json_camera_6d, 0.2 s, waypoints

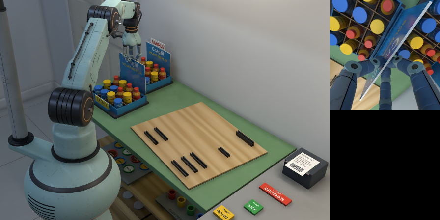R -161 -241 1935, -3 84 54, 74 -34 57, 0, tips 0 -9 147, 6 5 145, -5 5 146. Base. Camera 1064, 0 -83 -55
{"arm": {"position": [-0.161, -0.241, 1.935], "rotation": [-0.667, -0.414, 0.620, 0.745, -0.341, 0.573], "gripper": 0.000, "thumb": [0.000, -0.009, 0.147], "index": [0.006, 0.005, 0.145], "middle": [-0.005, 0.005, 0.146]}, "base": [0.000, 0.000, 0.000]}

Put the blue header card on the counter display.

{"arm": {"position": [-0.163, -0.238, 1.932], "rotation": [-0.667, -0.424, 0.613, 0.744, -0.330, 0.581], "gripper": 0.004, "thumb": [0.000, 0.006, 0.138], "index": [-0.010, -0.006, 0.134], "middle": [0.011, -0.007, 0.133]}, "base": [0.000, 0.000, 0.000]}
